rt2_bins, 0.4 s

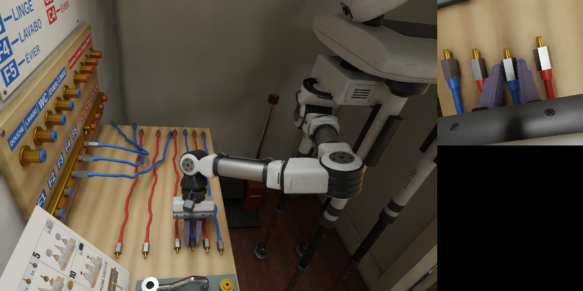R 655 290 15, 1 47 -88, 100 -2 0, 19. Camera 737 754 709, -19 -78 -60, -98 15 12

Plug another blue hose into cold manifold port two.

0 128 128 128 128 128 128 255
